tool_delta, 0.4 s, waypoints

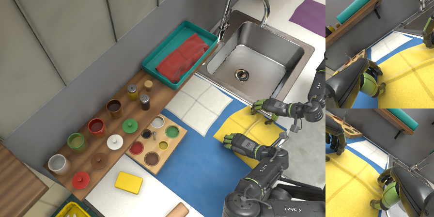R 440 1014 511, -25 97 5, -77 -23 60, 60, tips 15 4 124, 21 78 125, 4 80 125, -12 78 122, -28 80 110. L 311 1018 381, -13 97 22, 76 24 -60, 26, tips 16 -28 122, 21 -65 123, 4 -73 124, -12 -73 122, -27 -75 109. Base. Camera 1038, 0 88 48, 100 0 0

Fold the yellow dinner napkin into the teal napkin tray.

R499504507499500501492t499509501i500503501m500500500r500503500l500503500 L500498503501500500526t499516502i500485502m500493502r500492500l500492500 B500500500
